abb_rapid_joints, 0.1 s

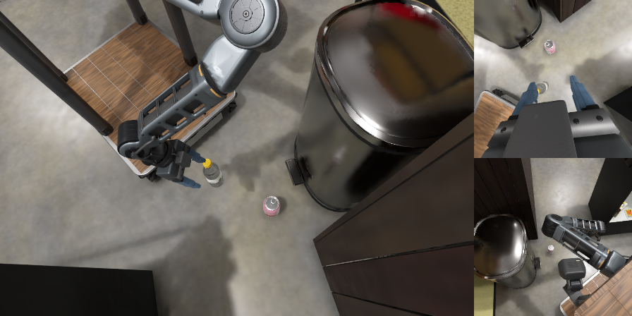R joints -19 88 129 127 128 86 24, 667 -125 463, 34 28 -90, 60 -80 -2, 66. Torso joints 11. Camera 993 -180 1217, -34 20 -92, 69 71 -10
MoveAbsJ [-19.0,87.6,128.8,127.3,128.4,86.1,24.1], vmax, fine, tool0;
g_MoveTo 66.0;
Set_torso [11.5];

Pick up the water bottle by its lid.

MoveAbsJ [-16.8,80.7,132.8,122.8,131.3,90.6,14.4], vmax, fine, tool0;
